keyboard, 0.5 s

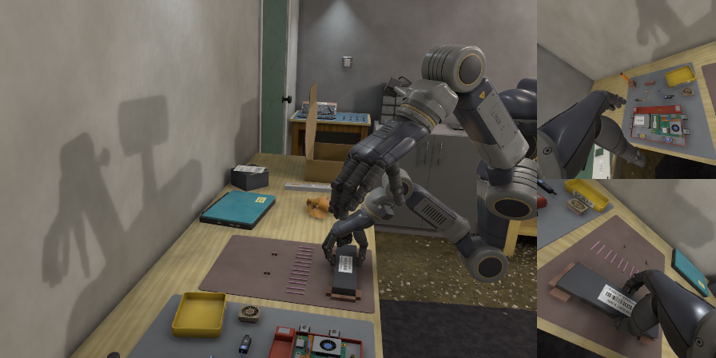R 208 540 973, 3 100 -4, -98 3 21, 50, tips 15 13 124, 23 79 125, 6 79 125, -10 43 56, -22 42 51. L 163 246 627, 0 100 0, 94 0 35, 96, tips 15 12 123, 21 -106 124, 4 -106 125, -13 -107 122, -28 -104 102. Base. Camera 572, 1 32 95, 100 -2 0

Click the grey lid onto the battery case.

R> r76 s1 z28 thumb 0 -16 0 index 0 16 0 middle 0 16 0 ring 0 -1 4 little -1 -1 3
